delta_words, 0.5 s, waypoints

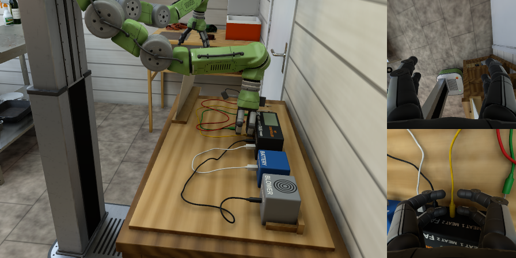R 177 489 963, -10 97 -22, 11 23 97, 19, tips 18 -17 130, 18 17 131, -18 18 131, -18 -17 131. L 13 367 1738, -12 98 15, 91 17 -38, 126, tips 18 74 147, 18 -74 147, -18 -74 147, -18 74 147. Base. Camera 535, 1 44 90, 100 -3 0

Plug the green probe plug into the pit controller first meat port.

R left 15 up 15 away 53 tipaway 6 tipright 2 open 1t500500500i500501500m500500500r500500501 L right 0 B500500500
